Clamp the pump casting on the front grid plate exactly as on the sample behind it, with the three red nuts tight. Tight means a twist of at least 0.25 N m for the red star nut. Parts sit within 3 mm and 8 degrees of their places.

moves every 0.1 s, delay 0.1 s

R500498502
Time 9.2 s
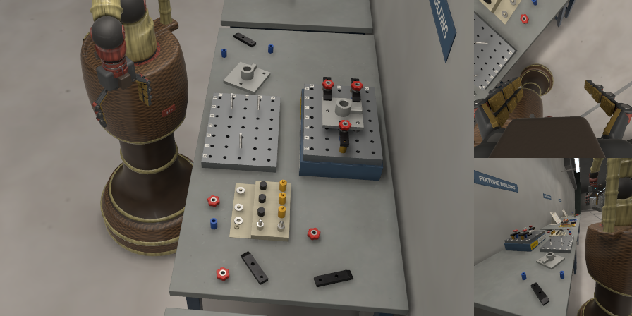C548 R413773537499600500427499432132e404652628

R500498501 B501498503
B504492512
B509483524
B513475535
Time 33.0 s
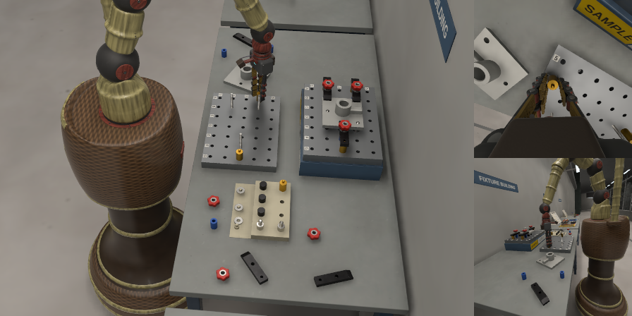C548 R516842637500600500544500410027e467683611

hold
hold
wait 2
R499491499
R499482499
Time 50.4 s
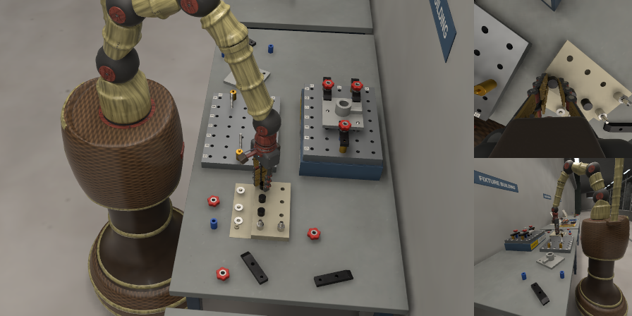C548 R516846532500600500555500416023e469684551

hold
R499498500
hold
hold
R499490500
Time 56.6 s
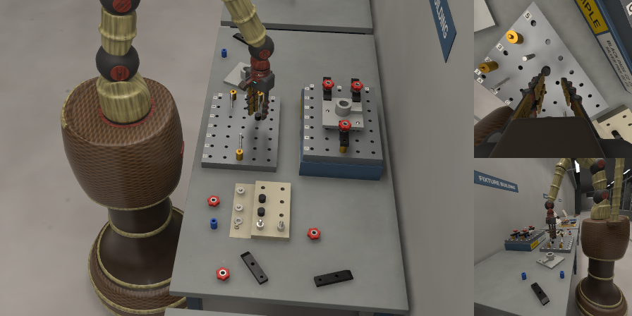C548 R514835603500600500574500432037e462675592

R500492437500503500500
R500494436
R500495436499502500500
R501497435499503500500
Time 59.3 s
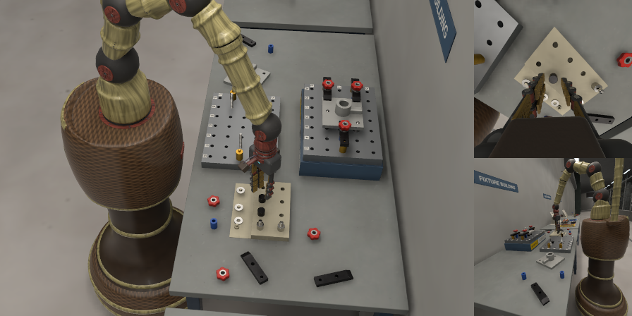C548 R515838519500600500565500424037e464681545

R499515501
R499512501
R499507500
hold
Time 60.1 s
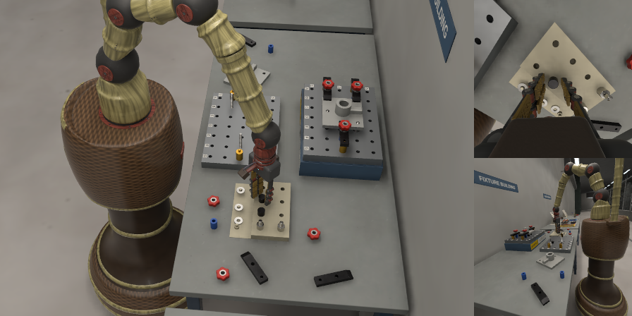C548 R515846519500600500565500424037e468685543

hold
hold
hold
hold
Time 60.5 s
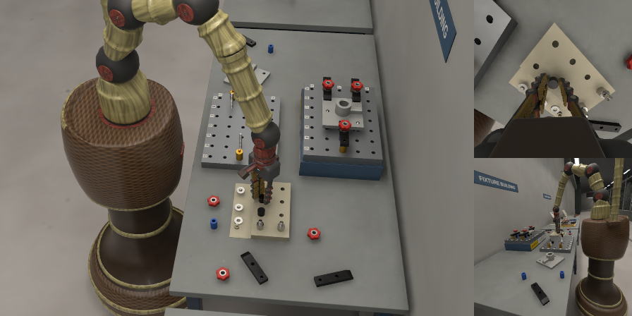C548 R515846519500600500565500424024e468685543

hold
hold
hold
hold
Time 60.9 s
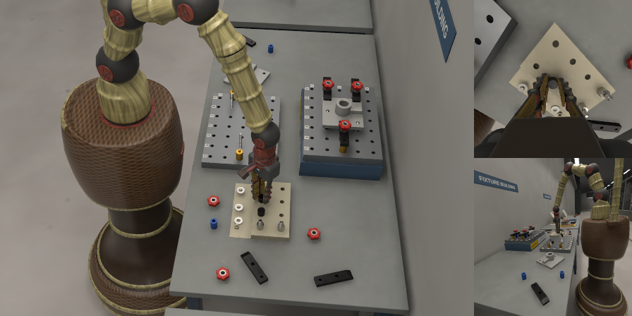C548 R515846519500600500565500424022e468685543

hold
R499491501
R499484501
R500479503
R501477507
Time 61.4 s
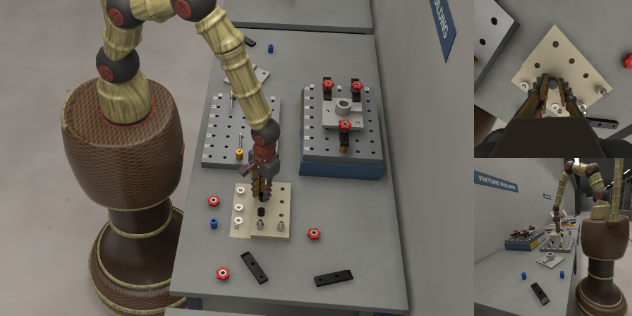C548 R515842519501600500565500424022e467683544

R505475520
R508474534
R507475547
R504476555
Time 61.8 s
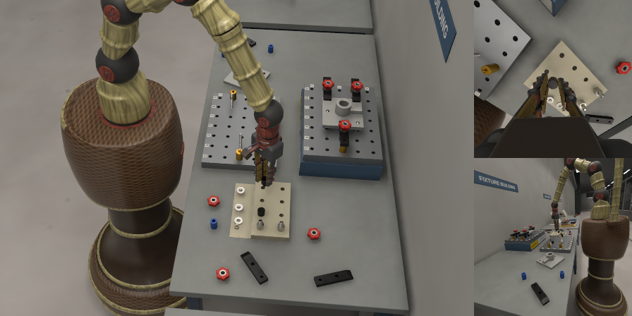C548 R517832529501600499565499424022e463676551

R499478558
R494481558
R488485557
R484488557501500501500
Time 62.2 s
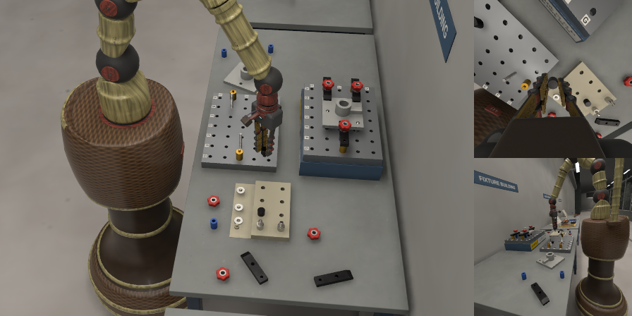C548 R517824554501600499565499424022e457669565

R478494556
R473502553
R470513547e500501520
R471521539e508506518
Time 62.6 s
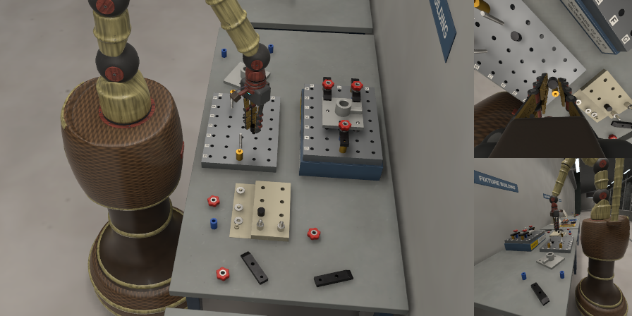C548 R508823578500600498565499424022e451665577

R477528525e516513513
R485530514e520517509
R492523505e518514505
R496513501e513509502
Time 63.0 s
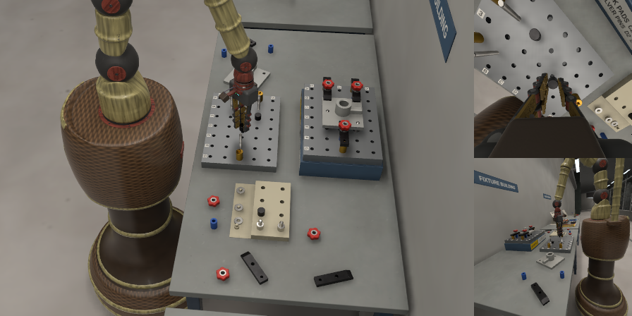C548 R500835588500600499565500424022e456669583

R498505499
R498501499
hold
R499499500
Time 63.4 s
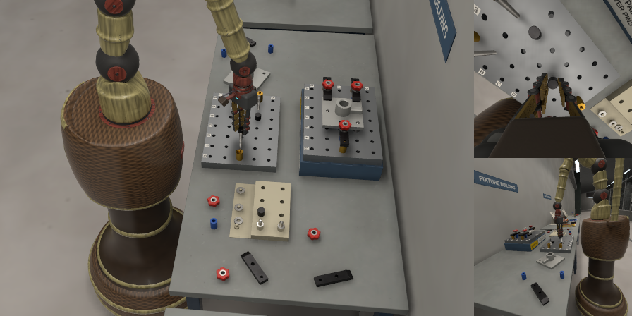C548 R499838588500600500565500424022e459672584

hold
hold
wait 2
R499498498
R499498497
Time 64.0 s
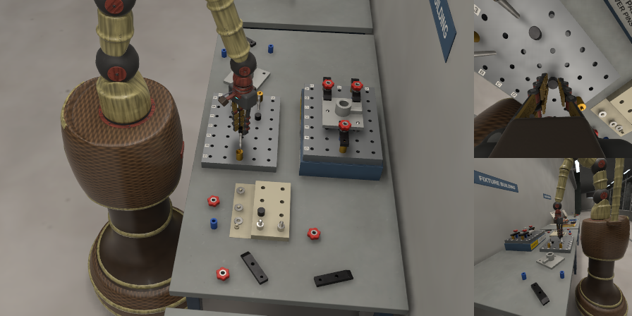C548 R499838589500600500565500424022e459672584

hold
hold
hold
hold
hold
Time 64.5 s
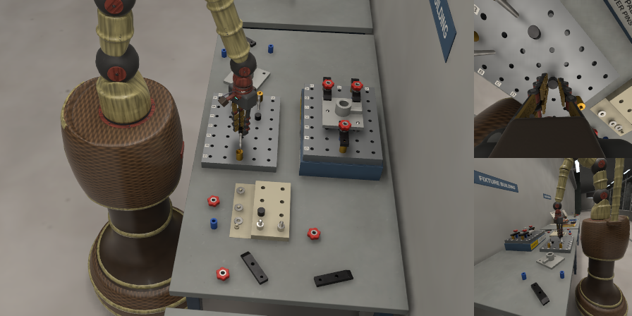C548 R499838588500600500565500424022e459672583

hold
R499502499
R499505499
R499507499
R499508499
R498508499
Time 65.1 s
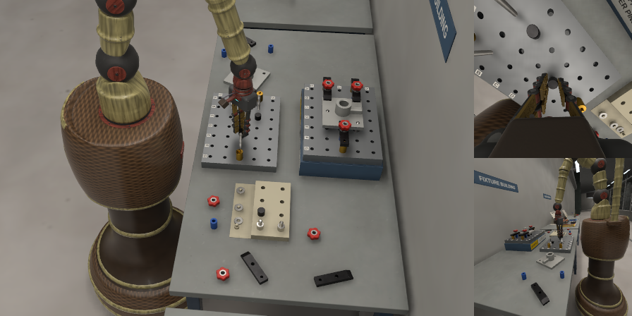C548 R499840588500600500565500424022e461673584

R499507499
R499504499
hold
hold
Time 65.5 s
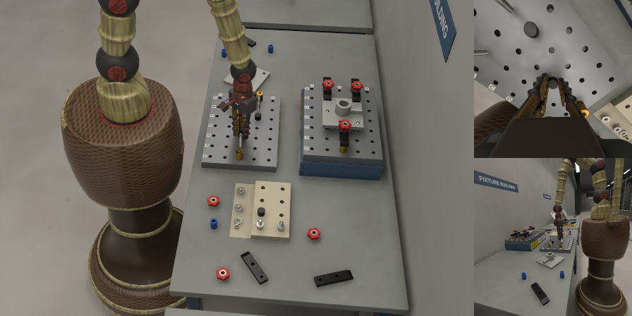C548 R499844588500600500565500424022e463676584

R499499499500500500512
hold
hold
hold
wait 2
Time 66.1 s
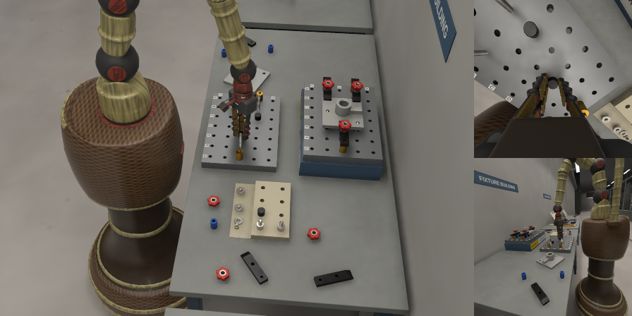C548 R499844588500600500565500424027e464676584

hold
hold
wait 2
R499491499
R499482499500500500503
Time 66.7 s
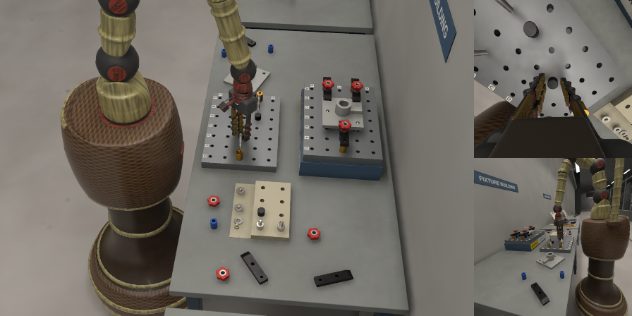C548 R499844588500600500565500424034e464676584

R499472497
R500465493
R503461479
R506463465
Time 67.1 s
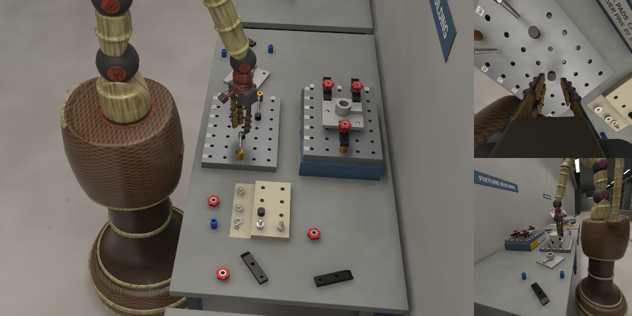C548 R499831586500600500565500424037e455669582

R508471451
R510480442500500500500
R511489437
R511495436
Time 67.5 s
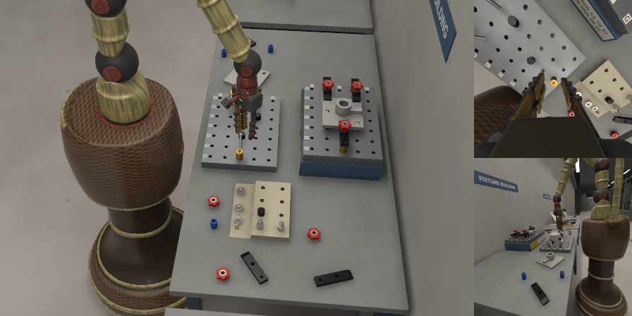C548 R503820564500600501565500424037e447663573

R511500436
R511505437
R510509437
R510513437
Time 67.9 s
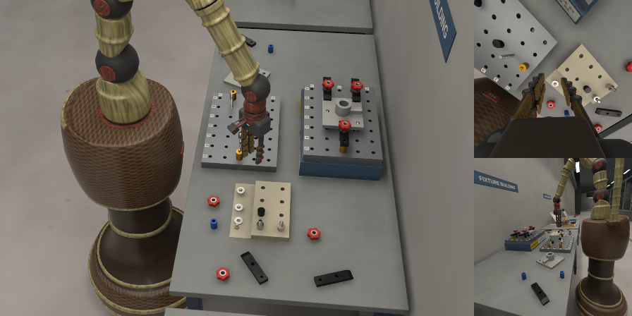C548 R508822538500600501565501424037e451666560

R510517439
R510521444
R507524454
R505524466
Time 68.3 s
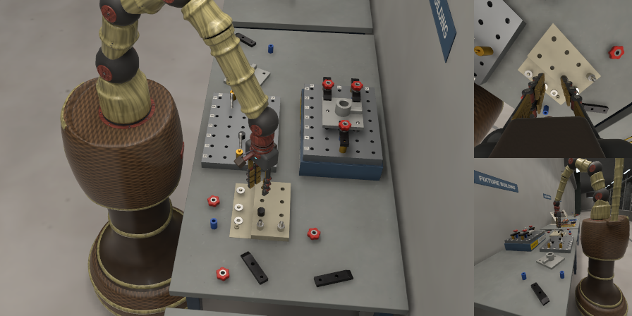C548 R512830513500600501565501424037e459674545

R502519481
R500512493
R499506499
R499502500
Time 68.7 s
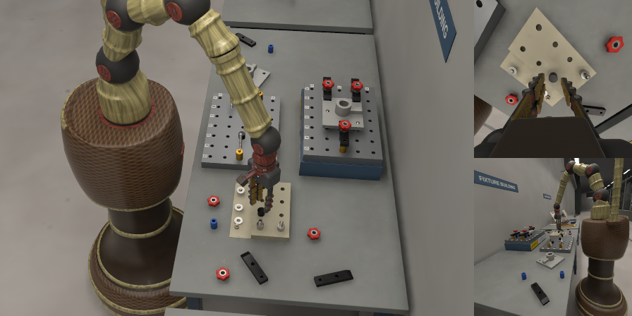C548 R513837505500600500565501424037e463681538

hold
hold
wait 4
R500499502
R500498503
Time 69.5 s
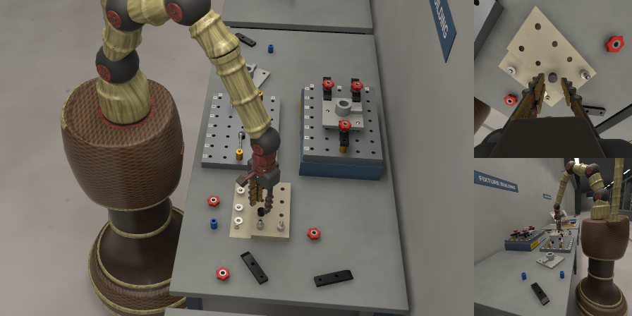C548 R513838505500600500565500424037e464681538

hold
hold
hold
R499503501
R499508501
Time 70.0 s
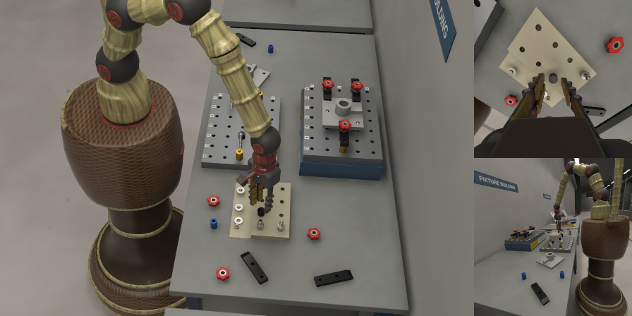C548 R514838506500600500565500424037e464681538

R499513501
R499514501
R498512501
R498507501
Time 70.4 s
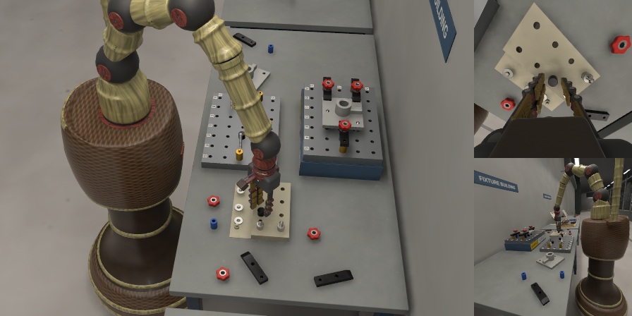C548 R514843506500600500565500424037e466685536

hold
R499499501
R499498501500500500476
hold
hold
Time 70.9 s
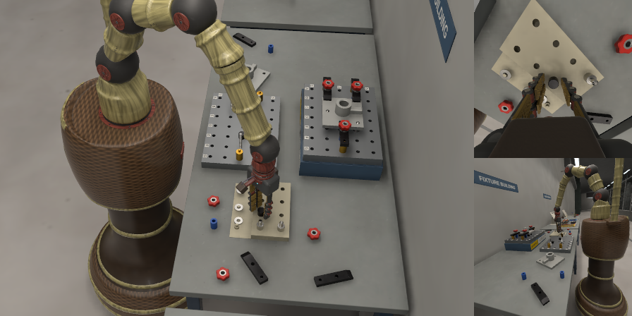C548 R513846506500600500565500424037e467686536

hold
hold
hold
hold
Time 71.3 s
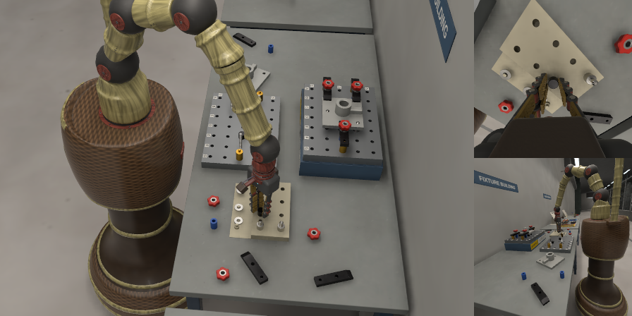C548 R513846506500600500565500424023e467686536

hold
hold
hold
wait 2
R499491501
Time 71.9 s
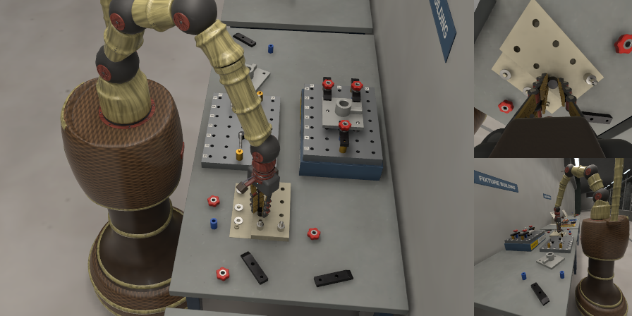C548 R513846506500600500565500424022e467686536

R499484502
R497478504
R493478509
R486479522
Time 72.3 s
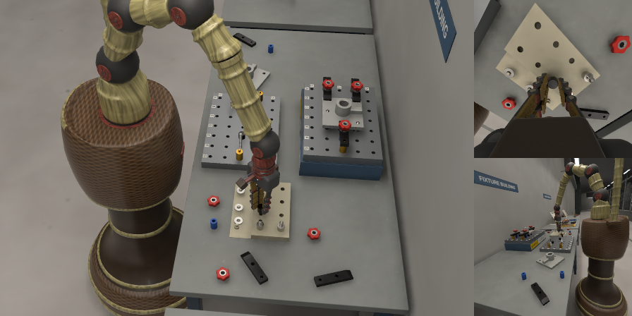C548 R513841506500600500565500424022e465683538

R478482536500499500500
R473483547500498500500
R472484554501498500500
R473487557501498500500
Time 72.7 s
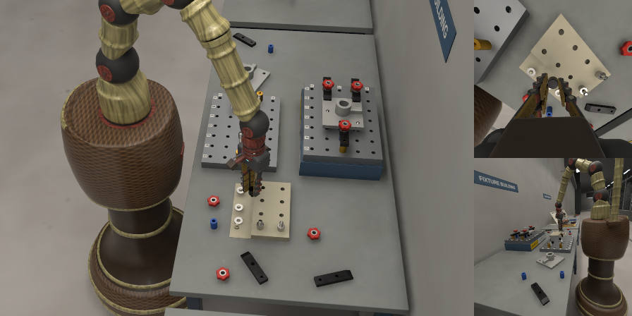C548 R505833520501600499566499425022e457674547

R476489558501498501500
R479490559501498501500
R481491560501497501500
R482492561
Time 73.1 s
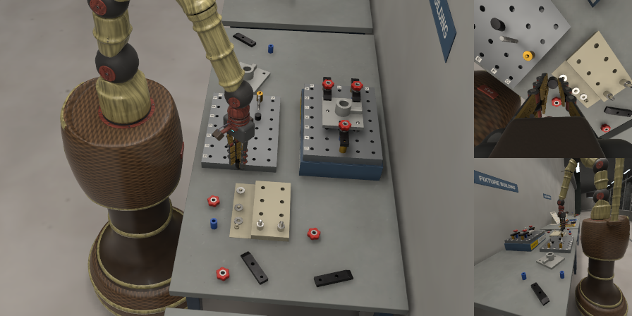C548 R495828545500600499568499427022e449666562

R485493562502498500500
R488495562502498500500
R491497562502497500500
R493500562
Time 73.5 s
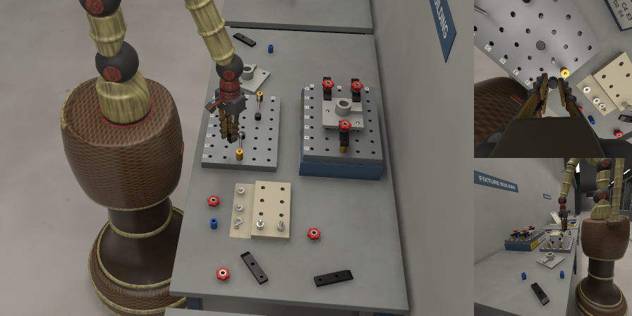C548 R489826572501600498571498429022e443662575

R496503562502498501500
R499507561502498501500
R501511558502498500500
R502517547502498500500
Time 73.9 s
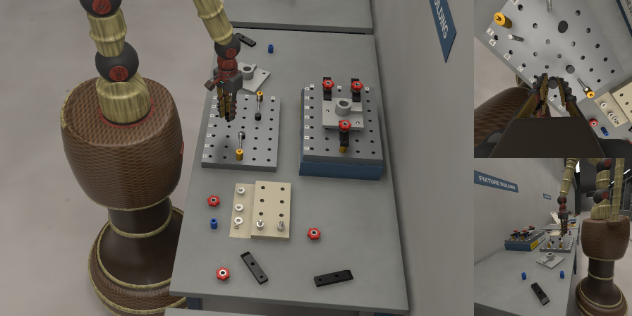C548 R487828598500600498573499432022e444664588

R503520534
R502517519
R501511507
R500506501
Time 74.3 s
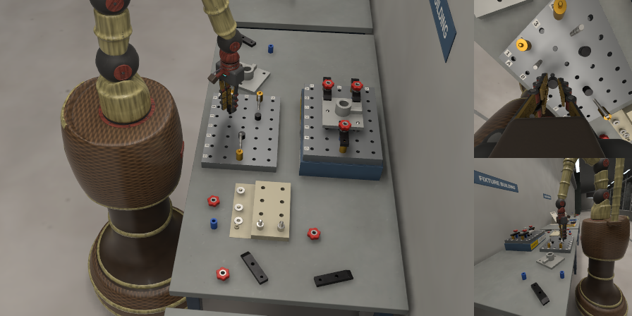C548 R489836614500600499574499433022e451670598

hold
R500500500
hold
hold
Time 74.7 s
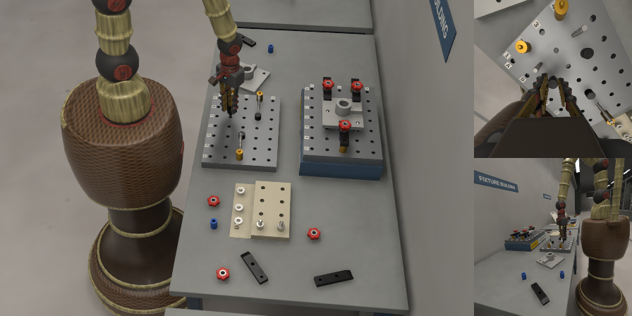C548 R489838615500600500574500433022e453671599

hold
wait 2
R499498498
R499498497
hold
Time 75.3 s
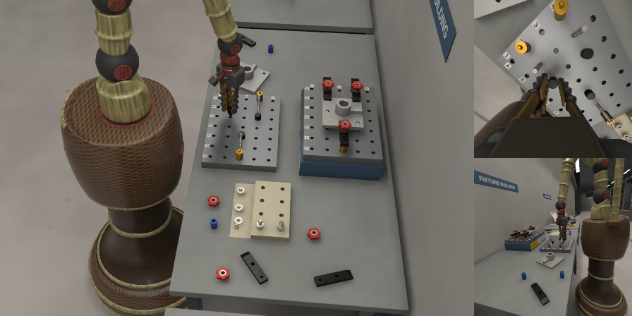C548 R489838614500600500574500433022e453671599

hold
hold
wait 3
R499502499
R499505499
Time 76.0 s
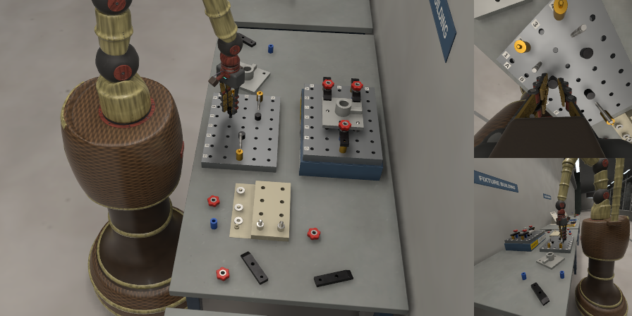C548 R489838614500600500574500433022e453671598

R499507499
R499507499
R499508499
R499508499
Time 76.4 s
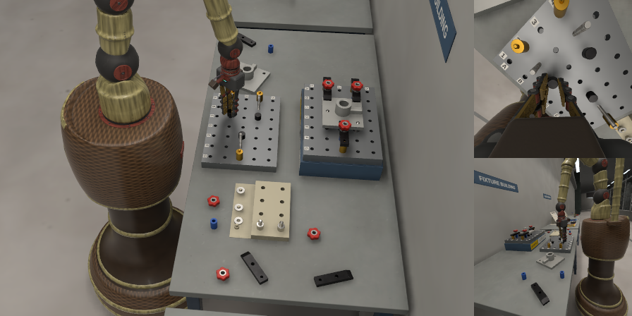C548 R489842614500600500574500433022e455674600

R499504499
hold
hold
R499499499500500500512
hold
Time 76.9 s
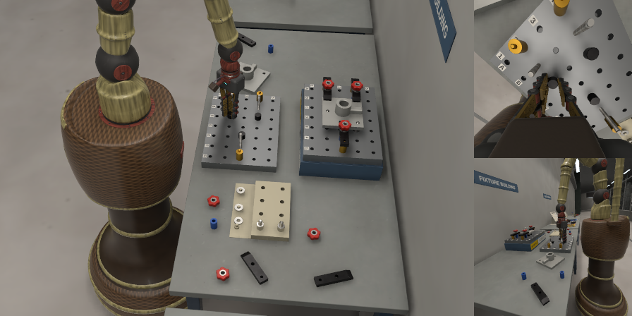C548 R489844614500600500574500433022e457675600

hold
hold
hold
hold
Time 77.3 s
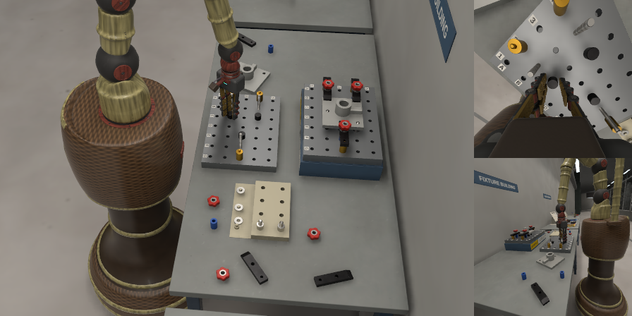C548 R489844614500600500574500433033e457675600

hold
hold
R499492499
R499484499
R500475496
